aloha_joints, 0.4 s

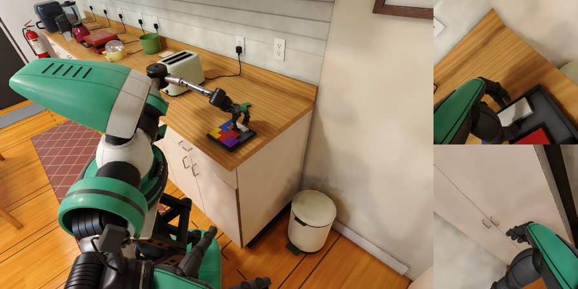R joints 24 44 54 141 -106 104 -87, 361 -349 329, 65 68 -36, 69 -72 -12, 96, tips 15 -12 123, 21 106 124, 4 106 125, -13 107 122, -28 104 102. L joints 79 98 -78 136 50 -79 85, 396 398 32, 0 1 -100, -75 -67 0, 41, tips 15 -19 124, 24 -76 125, 6 -73 125, -10 -41 60, -22 -41 54. Torso joints 249. Base. Camera 380 -525 737, -9 75 -66, 99 2 -11
[1.377, 1.718, -1.367, 2.370, 0.875, -1.380, 1.487, 0.42, 0.015, -0.019, 0.124, 0.024, -0.076, 0.125, 0.006, -0.073, 0.125, -0.010, -0.041, 0.060, -0.022, -0.041, 0.054, 0.411, 0.767, 0.943, 2.468, -1.855, 1.820, -1.526, 1.00, 0.015, -0.012, 0.123, 0.021, 0.106, 0.124, 0.004, 0.106, 0.125, -0.013, 0.107, 0.122, -0.028, 0.104, 0.102, 0.249, 0.000, 0.000, 0.000]

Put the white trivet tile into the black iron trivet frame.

[1.377, 1.716, -1.364, 2.356, 0.879, -1.374, 1.477, 0.40, 0.015, -0.020, 0.124, 0.024, -0.073, 0.125, 0.006, -0.074, 0.125, -0.010, -0.039, 0.065, -0.022, -0.040, 0.059, 0.411, 0.767, 0.943, 2.468, -1.855, 1.820, -1.526, 1.00, 0.015, -0.012, 0.123, 0.021, 0.106, 0.124, 0.004, 0.106, 0.125, -0.013, 0.107, 0.122, -0.028, 0.104, 0.102, 0.249, 0.000, 0.000, 0.000]
